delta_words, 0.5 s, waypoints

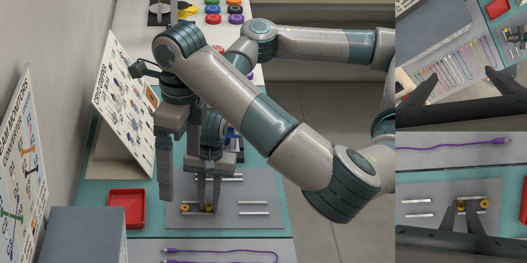R 41 1169 1316, 0 100 0, -98 0 19, 24. L -24 767 955, 0 100 0, 34 0 94, 128. Base. Camera 1979, 1 58 82, 100 -1 0

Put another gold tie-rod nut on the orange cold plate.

R right 2 up 105 away 143 ccw 31 close 11 L right 0 tipaway 0 B500500500
